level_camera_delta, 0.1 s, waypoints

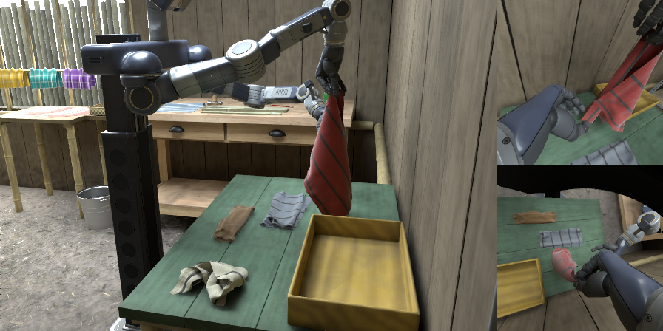R 248 185 1249, 29 82 -50, -41 57 71, 0, tips 15 44 124, 21 53 126, 5 50 126, -13 47 122, -28 49 109. L 254 357 1380, -30 64 -71, -92 0 39, 20, tips 15 -30 124, 21 -64 125, 4 -65 125, -12 -66 122, -28 -69 109. Base. Camera 580, -1 30 95, 100 2 0

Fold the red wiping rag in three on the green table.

R500500500500500500500t503525488i498483493m500491496r500501500l500500500 L505491486500505500497t500496500i500502500m500502500r500500500l500500500 B500500500
